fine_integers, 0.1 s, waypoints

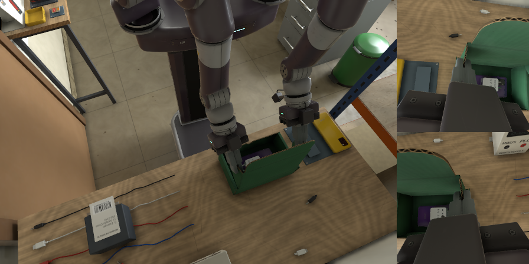R 492 -38 991, 66 10 -74, 18 -98 2, 5. L 479 169 993, 69 0 -73, -1 -100 -1, 2. Base. Camera 663 -179 1629, -44 9 -90, 27 96 -3
49221,-3761,99051,-28770,-2698,-11130,530,47876,16948,99273,-29127,129,-11626,198,0,0,0

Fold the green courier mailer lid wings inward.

48397,-3005,98551,-28448,-1334,-12548,0,47121,16123,98773,-28401,-1211,-12741,0,16,-2,-1
